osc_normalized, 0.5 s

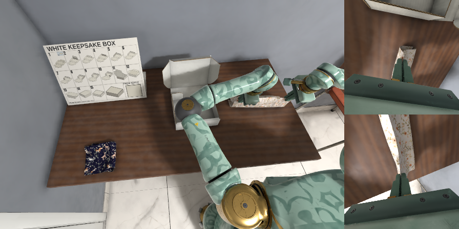R 586 -122 92, 23 0 -97, 97 1 23, 2. L 582 97 92, 24 0 -97, 97 1 24, 2. Base. Camera 121 408 764, 50 2 -87, -1 -100 -2

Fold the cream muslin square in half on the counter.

[-0.151, 0.000, -0.127, -0.006, -0.127, -0.002, 1.00, -0.148, -0.002, -0.123, 0.007, -0.118, -0.001, 0.93, 0.000, 0.000, 0.000]
